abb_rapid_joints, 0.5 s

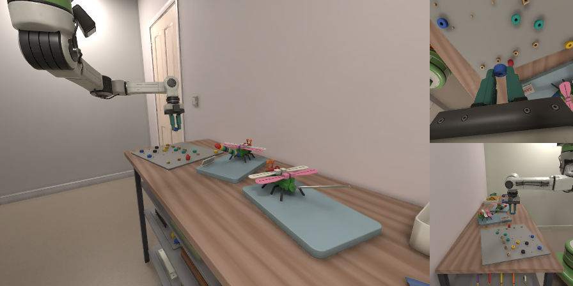R joints -56 77 89 89 -88 -88 77, 810 38 171, -7 -18 -98, 94 -34 0, 21. Torso joints 517. Base. Camera 159 -766 325, 75 62 -23, 64 -77 -1
MoveAbsJ [-56.2,76.6,89.0,89.0,-87.6,-88.4,77.0], vmax, fine, tool0;
g_MoveTo 21.1;
Set_torso [517.4];
Set_base [0.0,0.0,0.0];

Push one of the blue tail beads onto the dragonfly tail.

MoveAbsJ [-48.9,84.6,88.2,89.6,-82.3,-93.0,62.3], vmax, fine, tool0;
g_MoveTo 13.7;
